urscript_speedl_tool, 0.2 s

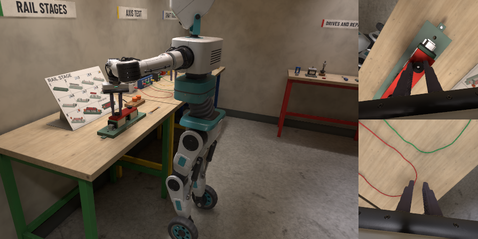R -26 466 1967, 0 100 0, 97 0 22, 22. L -312 494 1248, 0 100 0, -92 0 -40, 27. Base. Camera 588, 2 38 92, 100 -5 0

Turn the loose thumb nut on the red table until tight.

speedl(in_tool([0.000, 0.000, 0.000, 0.00, 0.00, 0.00]), a=5) # right
rq_move(210) # right
speedl(in_tool([0.000, 0.000, 0.000, 0.01, 0.00, 1.95]), a=5) # left
rq_move(255) # left
set_base([0.000, 0.000, 0.00])
